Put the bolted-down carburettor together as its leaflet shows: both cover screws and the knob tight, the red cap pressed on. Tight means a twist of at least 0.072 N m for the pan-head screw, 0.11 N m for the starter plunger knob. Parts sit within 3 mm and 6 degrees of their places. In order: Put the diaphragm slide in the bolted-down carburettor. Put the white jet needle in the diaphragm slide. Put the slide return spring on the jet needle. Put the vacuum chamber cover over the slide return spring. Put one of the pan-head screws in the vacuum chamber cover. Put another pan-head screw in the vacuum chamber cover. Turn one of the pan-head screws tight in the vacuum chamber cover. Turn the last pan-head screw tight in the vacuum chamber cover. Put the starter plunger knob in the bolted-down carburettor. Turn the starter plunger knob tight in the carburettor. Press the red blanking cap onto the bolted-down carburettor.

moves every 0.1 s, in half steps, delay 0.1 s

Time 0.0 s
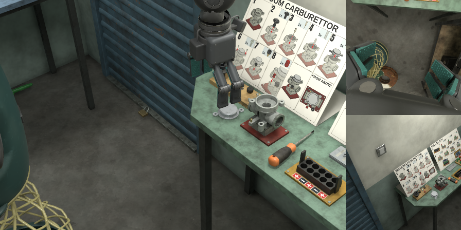C540 R515663465501600500543500410112e401570477

hold
R500506513
R502516533500502500500
R507528560498506501500
R509540583498508501492
R510548597500508500500
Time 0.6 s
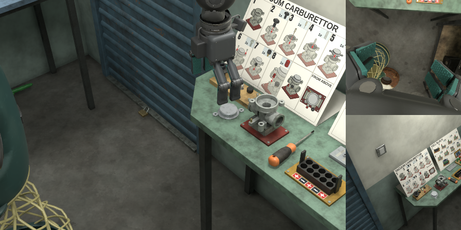C540 R516668474500600500540500408110e402571481

R510548600502510499484
R510548600502512499500e518524571
R511550602500512500481
R509550603500512500500
R509550603502514499483
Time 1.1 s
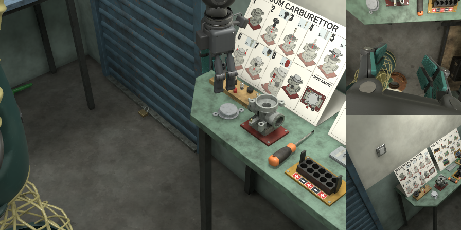C540 R519681501500600499531499405075e408577500

R510548600502514499500e523522538
R510550600502514499483e532516513
R511550599502514499500e538514504
R511550599502514499492e540518507
R510548600502514499500e547520503
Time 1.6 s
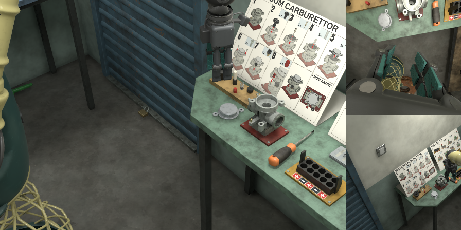C540 R522695528500600499518499402045e415583510

R510548600502514499500e548524507
R511550599502514499500e548528511
R511550602502514499500e552532513
R511550602502514499500e548536524
R511550599502514499500e547540530
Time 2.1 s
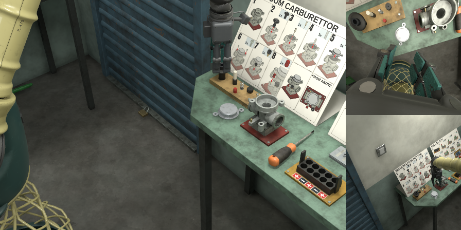C540 R525709556500600499505499400043e428591514

R510550600502512499500e549544529
R511550599502512499500e551548525
R511552599502512499500e547554533
R511552599502510499500e546558535
R511548592502508499500e539558536
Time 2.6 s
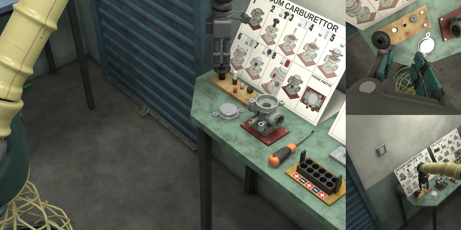C540 R528723582500600499493499400043e441604523

R510544580502508499500e538554527
R506536555e531540514
R506526531
R504514512502502499500
R501504504
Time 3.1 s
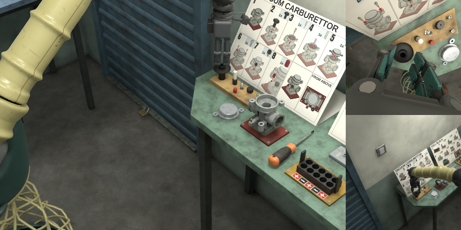C540 R530733598500600499488499401043e450617530

hold
hold
hold
hold
R500514500
R500528497
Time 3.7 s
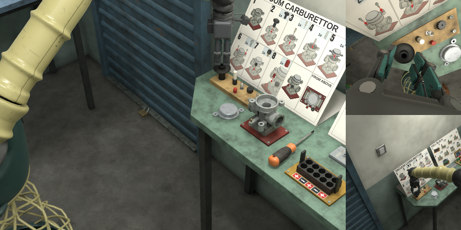C540 R530733598500600500488500401043e450617530

R500530497
R500520500502500499500
hold
R500502500500500500460
R500500500500500500460
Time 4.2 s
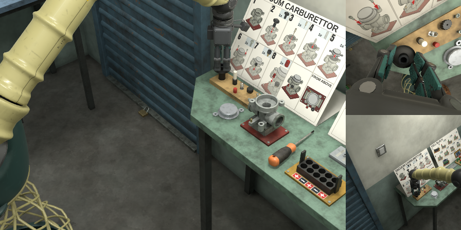C540 R530738598500600500488500401043e451619531

R500500500500500500460
hold
R500496500
R500478500
R500454497
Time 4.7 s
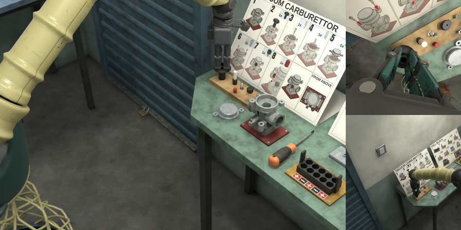C540 R530738598500600500488500401019e451619531

R507426482
R517412462
R527418440
R535432424
R541446412501500504500
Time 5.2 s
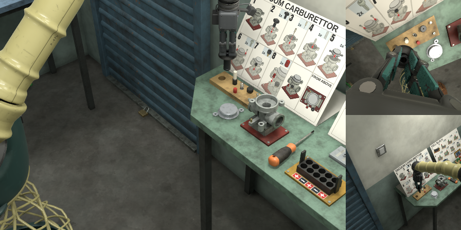C540 R535719588501600500488501401019e449610523

R545458407500500507500
R550466403499500508500
R553472403500500510500
R554480402501500512500
R555488399501500512500
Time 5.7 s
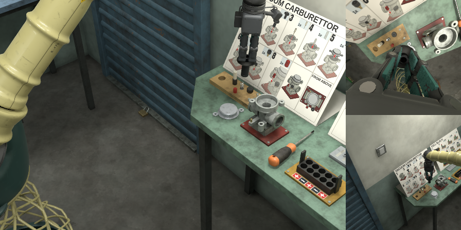C540 R547708563493600502488501401019e456605505

R555494399501500512500
R551502402501500512500e549524436
R542512419500500510500e543526448
R530522443
R515524474498500501500
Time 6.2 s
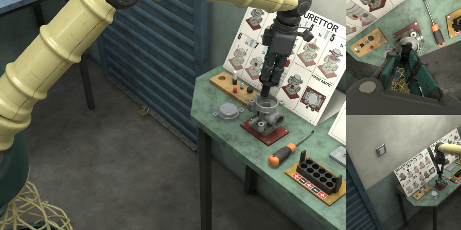C540 R561709538483599503488501401019e468610488

R502524493
R498514501
hold
hold
hold
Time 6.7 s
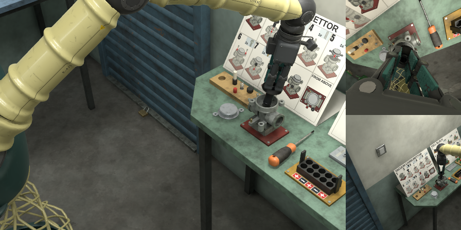C540 R562714535483599502488500401019e470612487

hold
hold
R497502500
R497506500
R497510500
R498510501500498500500
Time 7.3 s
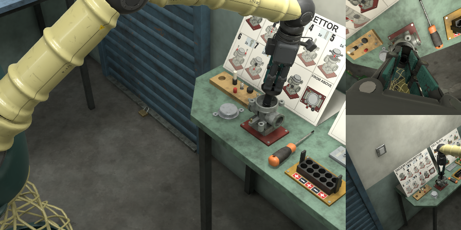C540 R561714535483599502488500401019e470612487

R500504500
R503500500
R503500500
R500502500
R496504501499500496500
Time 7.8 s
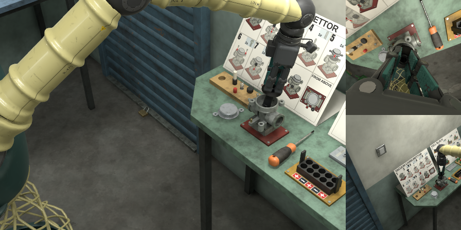C540 R562716535483598502489500401019e471613487

R493504500500500490500
R491502502498500487500
R491504502498500487500
R491506502499500488500
R491504502499500488500
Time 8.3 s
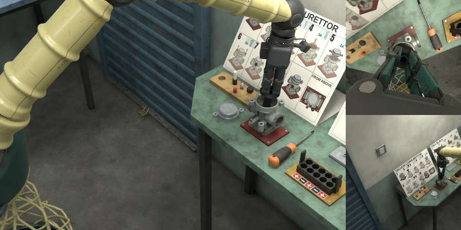C540 R560717536492600501489500401019e467609488

R490504500499500488500
R490506503499500488500
R494506502
R497508500
R500512500
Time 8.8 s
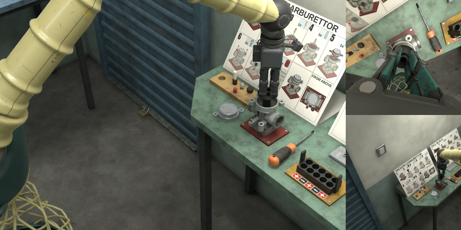C540 R558719536501600500489500401019e462604490

R500512500
R498508501
R498508501
R498508501
R498510501
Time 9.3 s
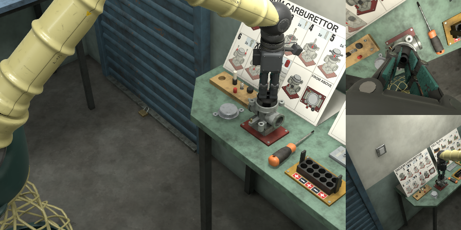C540 R558722536501600500489500401019e463606491

R500510500
R500508500
R500508500
R498508501
R498510501
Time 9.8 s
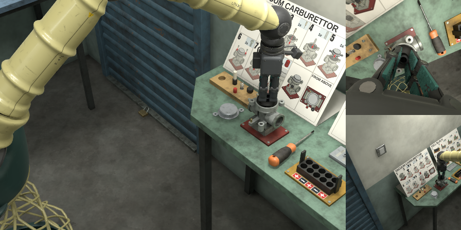C540 R558724536500600500489500401019e464607491

R498510501
R500510500
R500508500
hold
R498502501
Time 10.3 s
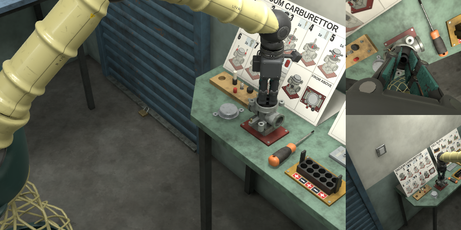C540 R558727536500600500489500401019e465608492

hold
hold
R500502500500500503515
R500502500500500503511
hold
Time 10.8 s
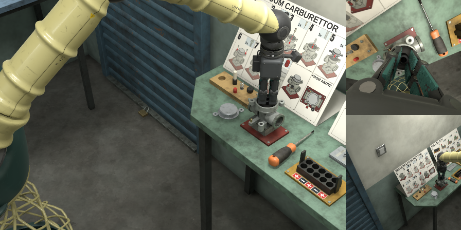C540 R558727536500600500489500401019e465608492

hold
R498502501
hold
hold
hold
R500494503500500500500
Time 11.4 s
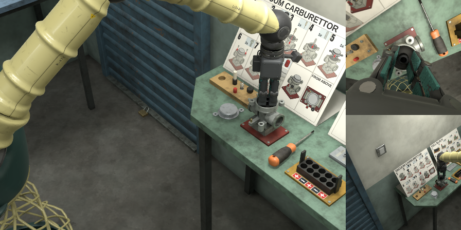C540 R558727536500600500488500401030e465608492

R498480507
R492474529
R483480560
R476496588
R472508603
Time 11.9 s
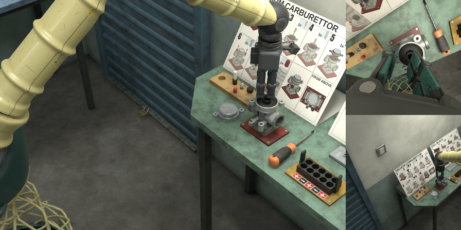C540 R556723542500600500489500401030e463607495

R472514606500500500497
R472518603
R471524604
R472530603e497536557
R475534594
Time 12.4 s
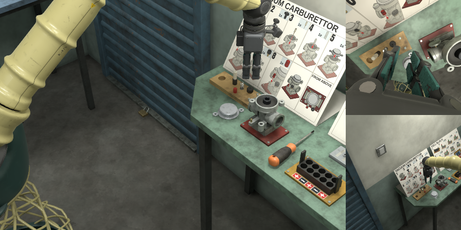C540 R549727570500600500488500401027e460614513

R479536578
R483534555
R490528530
R496518511
R500508503
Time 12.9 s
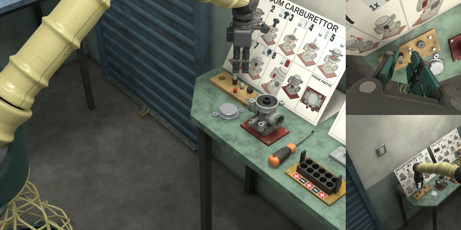C540 R544736588500600500488500401027e460622524

hold
hold
hold
R500506497
R500514497
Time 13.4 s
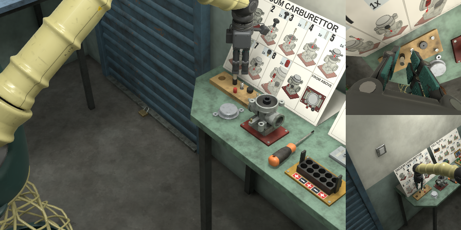C540 R544737589500600500488500401027e460623525

R500514497
R500510500
R500504500
hold
R500500500500502500473
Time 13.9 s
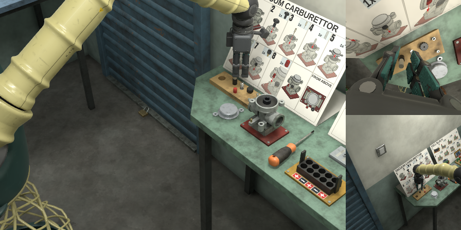C540 R544740589500600500488500401027e461624525

hold
R500500500500500500500
hold
R499496498
R497478500
R498452501
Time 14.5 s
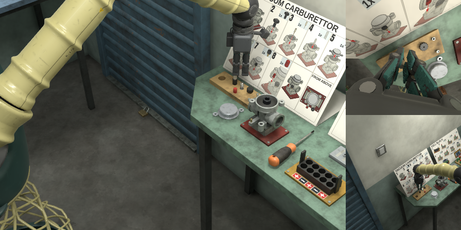C540 R544740588500600500488500401011e461624525

R500422500
R502400496
R503390488
R506390481
R510392473
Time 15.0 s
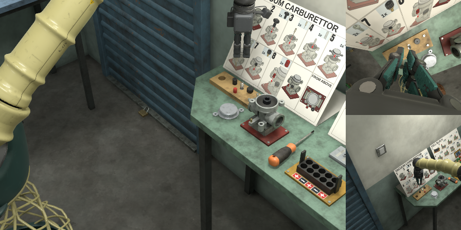C540 R545719587500600500488500401011e455615521

R512398463
R517402450
R520410440
R525420426
R528436417
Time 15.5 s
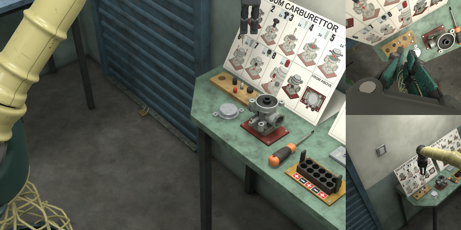C540 R548691576500600501488501401011e451605511

R532456406
R534478402
R536504401e518488437
R532532406
R526564418
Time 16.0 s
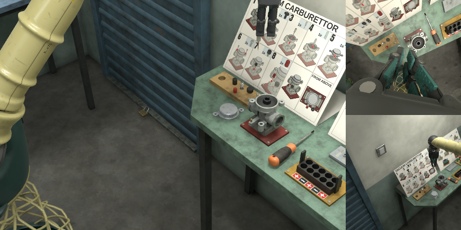C540 R557682551500600501488501401011e454599495

R521584437
R515598459
R509602476
R503596488
R500580497
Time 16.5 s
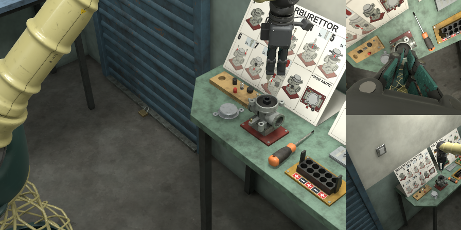C540 R562705536499600500488500401011e461603488

R498556501
R498534501
R498514501
hold
hold
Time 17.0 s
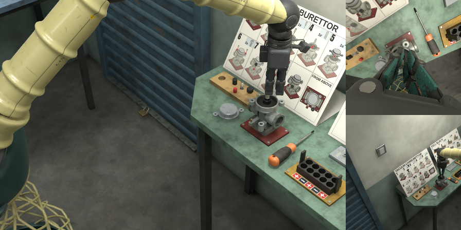C540 R562719535500600500488500401011e465607490

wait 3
R500500500
R500504500
R500508500
R498510501
R498508501
R498508501
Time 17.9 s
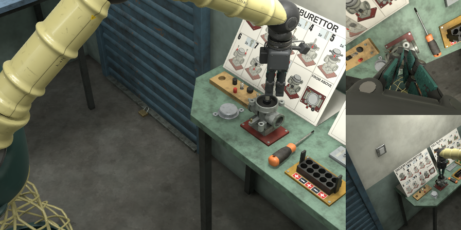C540 R562720535500600500488500401011e465608490

R500508500
R500510500
R500510500
R500508500
R500508500
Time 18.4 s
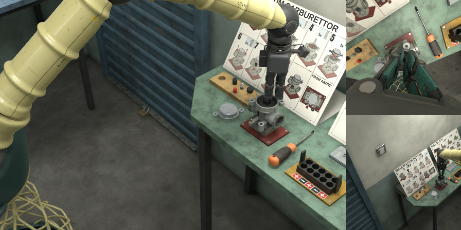C540 R562723535500600500488500401011e466609491

R498508501
R498510501
hold
R500504500
hold
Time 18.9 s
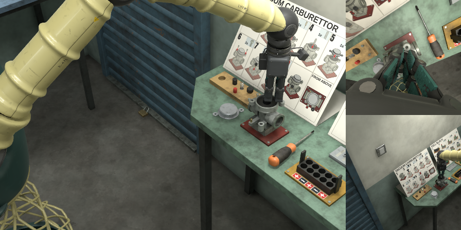C540 R562725535500600500488500401011e467610491

hold
R500500500500500500514
R500500500500500500509
hold
hold
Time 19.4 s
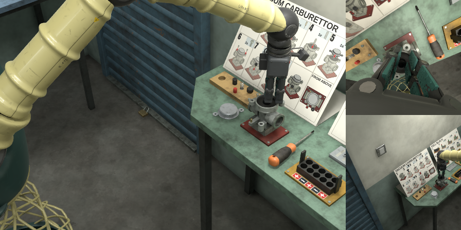C540 R562725535500600500488500401020e467610491

R498498501
R496490508
R494482519
R487488547
R479502573
R476518588
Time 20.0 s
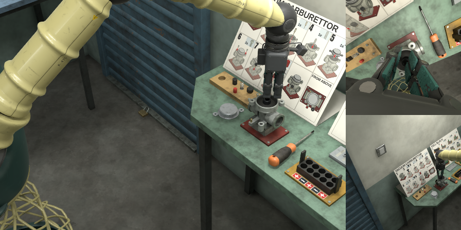C540 R561723540500600500488500401020e466609494

R472528593500500500504e497522552
R472534593
R475536594
R475542591
R476544585
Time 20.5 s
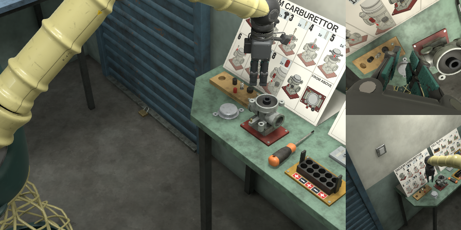C540 R554730565500600500488500401024e464616509

R478544571
R485540554
R490532530
R496524511
R498512501
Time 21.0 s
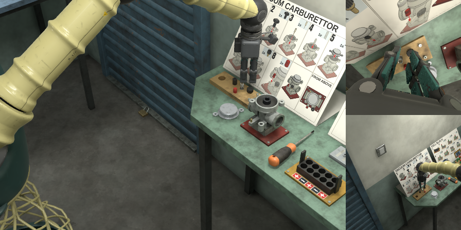C540 R550741582500600500488500401024e464625521

hold
hold
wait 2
R500506500
R501514502
R501514502
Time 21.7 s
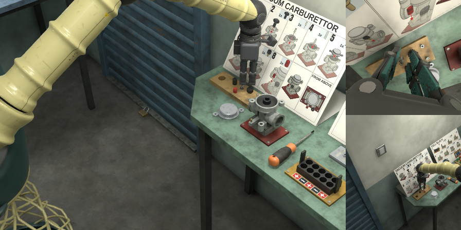C540 R550743582500600500488500401024e465626521

R500510500
hold
R497502500
R498500501500500500476
hold
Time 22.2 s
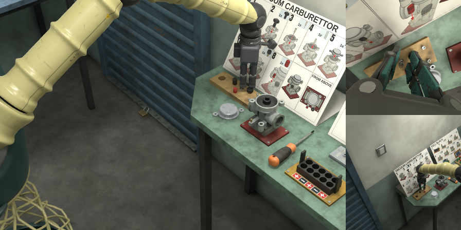C540 R550746582500600500488500401024e466627522

hold
hold
R500496500
R500480500
R501458494
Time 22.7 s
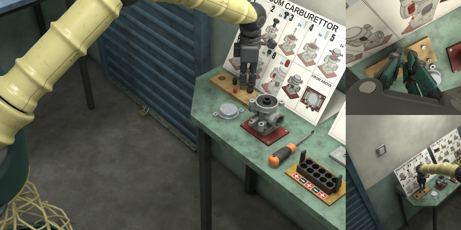C540 R550745582500600500488500401011e465627522

R506436475
R514426452
R519430428
R522438416
R525444409
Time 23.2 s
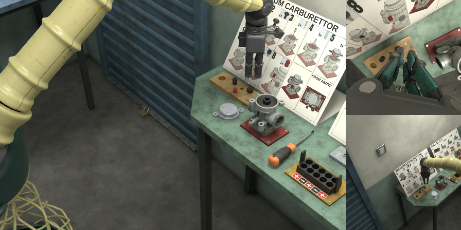C540 R553728570500600501488501401011e463617514

R527448405
R526454401e503468430
R527460402e504474432
R524470412e504480442
R521478427
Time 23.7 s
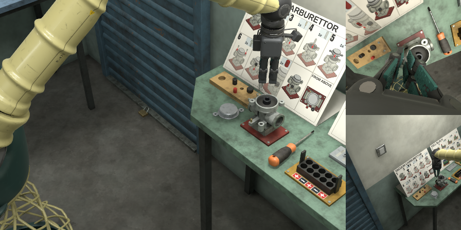C540 R560716544500600501488501401011e463608496

R513494453
R506506475
hold
hold
hold
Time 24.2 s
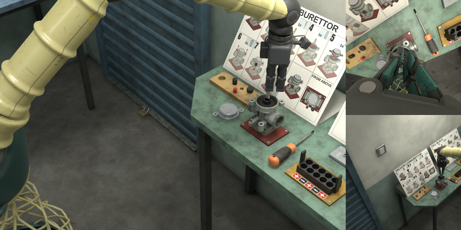C540 R562716535500600500488500401011e464606489

hold
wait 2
R498502501
R498506501
R500510500
R500510500
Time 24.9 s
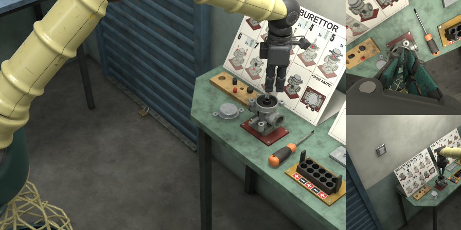C540 R562716535500600500488500401011e464606489

R500510500
R498510501
R498510501
R500510500
R500510500
